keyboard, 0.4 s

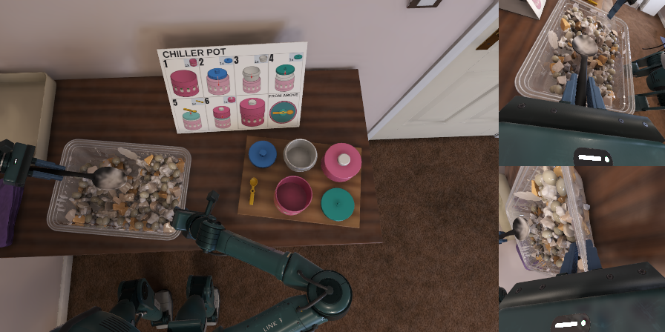R -204 957 120, -52 77 38, 81 58 -6, 16. L -553 905 225, 81 58 -9, -4 -9 -99, 19. Base. Camera 1904, 0 97 26, 100 0 0

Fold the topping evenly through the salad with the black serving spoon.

R> x16 L> a72 r14 s48 i4 q4 j4 x9
